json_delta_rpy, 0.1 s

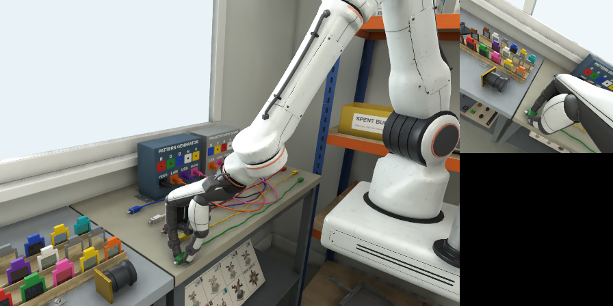R 409 383 21, 0 15 -99, 100 0 0, 0, tips 21 51 177, 25 79 178, 9 62 97, -14 57 87, -30 57 78. Base. Camera 6 783 427, 56 -77 -30, -79 -60 6

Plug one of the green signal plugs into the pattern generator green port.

{}
